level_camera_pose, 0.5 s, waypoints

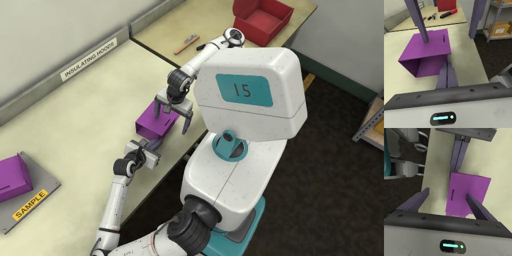R 14 987 706, -6 100 3, -87 -7 49, 119. L -27 1058 664, 42 50 76, 88 0 -48, 1. Base. Camera 1077, 8 82 57, 99 -10 0
R504747427494600503413493549119 L493765416542550576588500452001 B500500500

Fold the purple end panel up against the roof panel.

R504741430495600502421495561079 L493765416542550576588500452000
